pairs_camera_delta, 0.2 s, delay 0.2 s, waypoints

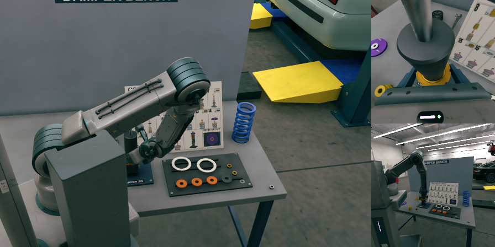R -211 127 1359, -58 24 78, 66 -43 62, 83. Base. Camera 1053, 6 -79 -62

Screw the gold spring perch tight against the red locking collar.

position x=+0 y=+0 z=+0 rotation rx=+0.1 ry=-0.8 rz=-0.7 grip=+18 | base forward=+0 left=+0 turn_left=+0.0
